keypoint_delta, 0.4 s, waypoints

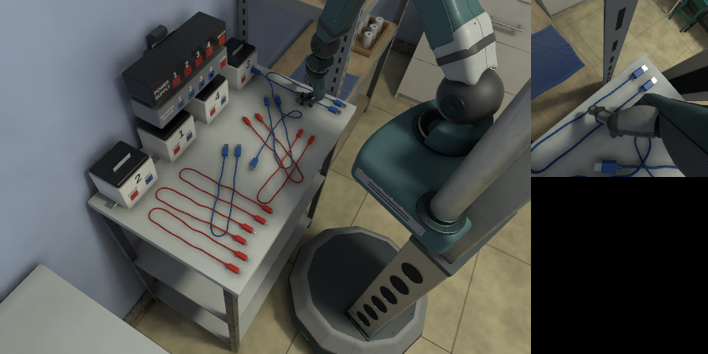R 141 816 873, -61 73 31, 68 68 -26, 0, tips 74 44 108, 20 45 119, 5 59 124. Base. Camera 841, 4 82 56, 100 -5 0

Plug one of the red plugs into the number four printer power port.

R500475495498501494498501495t501500500i500500500m500488495
